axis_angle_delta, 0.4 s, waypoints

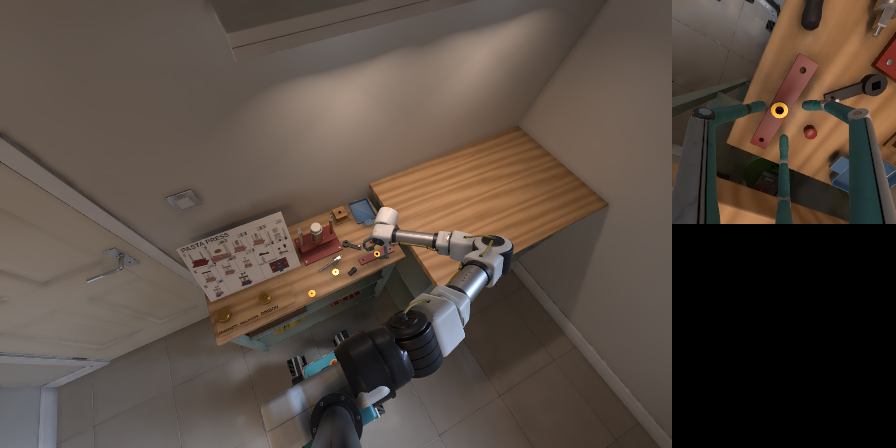R 415 -434 40, 0 0 -100, 100 -5 0, 63, tips 0 -38 199, 33 19 200, -33 19 199. Camera 36 -40 1212, 44 -21 -87, -44 -90 0

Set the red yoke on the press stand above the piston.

position: -0.1 0.2 -2.6; rotation: 0.55 0.59 -0.60 0.2; gripper: 4.3; thumb: 0.0 1.1 0.0; index: -1.0 -0.6 0.0; middle: 1.0 -0.6 0.0
